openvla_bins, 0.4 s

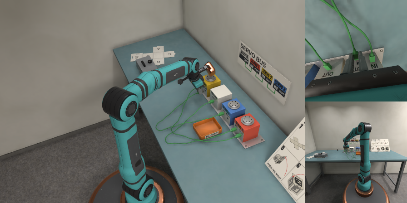R 281 -61 1669, 35 61 71, -34 -62 70, 14. Base. Camera 2000, -12 -71 -69

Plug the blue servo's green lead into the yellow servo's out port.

136 125 129 128 128 128 0 128 128 128
